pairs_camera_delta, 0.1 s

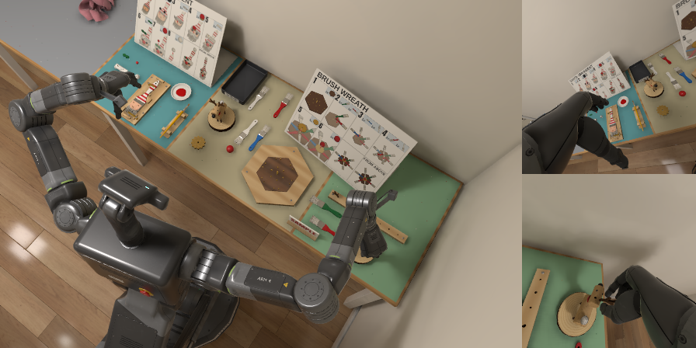R 346 227 1278, 2 34 94, 47 83 -31, 4, tips 15 33 124, 15 61 125, 7 43 74, -10 42 64, -22 40 58. L -404 -225 1223, 0 37 93, -37 86 -35, 96, tips 15 12 123, 21 -106 124, 4 -106 125, -13 -107 122, -28 -104 102. Base. Camera 1419, 0 -38 -93

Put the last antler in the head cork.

R: position x=-1 y=-11 z=-19 rotation rx=-0.5 ry=-0.6 rz=-1.4 grip=-1 thumb thumb_x=+0 thumb_y=+0 thumb_z=+0 index index_x=+0 index_y=+0 index_z=+0 middle middle_x=+0 middle_y=+0 middle_z=+0 ring ring_x=+0 ring_y=-1 ring_z=+1 little little_x=+1 little_y=+0 little_z=+1 | L: position x=+0 y=+0 z=+0 rotation rx=+0.1 ry=+0.0 rz=+0.0 | base forward=+0 left=+0 turn_left=+0.0
